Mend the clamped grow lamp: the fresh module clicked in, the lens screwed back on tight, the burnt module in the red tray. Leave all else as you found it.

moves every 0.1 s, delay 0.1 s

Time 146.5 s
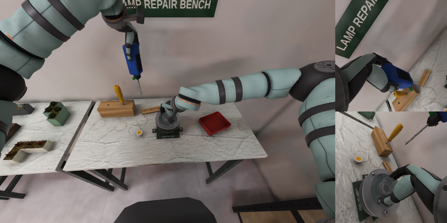C548 R498603335500600500439500579061t513502605i518576605m503577605e582535304 L467542358498600498493498400036t504487603i518441605m504436605e413530294 E496540

Ri500494500m500495500
Rt500504500i500495500m500495500
Ri500495500m500495500
Rt500499500i500499500m500495500
Rt500504500i500497500m500499500
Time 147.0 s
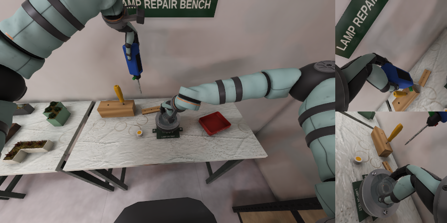C548 R498603335500600500439500579051t513506605i518569605m504569605e582535304 L467542358498600498493498400036t504487603i518441605m504436605e413530294 E496540

Rt501515499i500492499m500497499
Rt501525496i500486498m500494498
Rt501526496i499485498m500493498
Rt501526495i499483497m500490498
Ri499482497
hold
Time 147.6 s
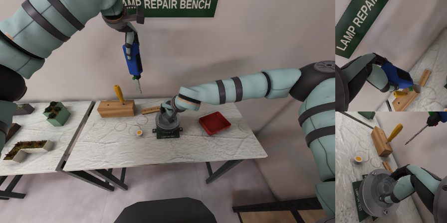C548 R498603335500600500439500579047t513508604i518568605m503569605e582535304 L467542358498600498493498400036t504487603i518441605m504436605e413530294 E496540

hold
R500497499
R500495499
R500493499
R500493498
R500494498
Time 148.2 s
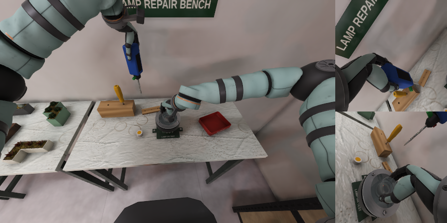C548 R498601335500600500439500579047t512508604i518567605m503569605e583534304 L467542358498600498493498400036t504487603i518441605m504436605e413530294 E496540

R500493498 Lt508468491m500513496
R500492499
R500493499
hold
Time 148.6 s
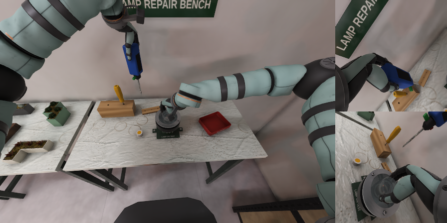C548 R498599335500600500439500579047t512508604i518567605m503569605e583533303 L467542358498600498493498400036t504487603i518441605m505436605e413530294 E496540

hold
hold
R502491498
R506484496
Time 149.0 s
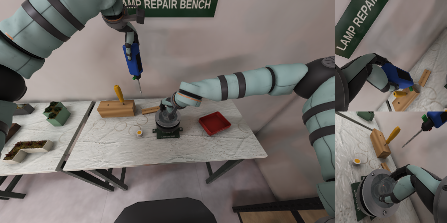C548 R498598335500600500439500579047t512508604i518567605m503569605e583532303 L467542358498600498493498400036t504487603i518441605m505436605e413530294 E496540

R519486490
R532491484
R542495480
R547498478
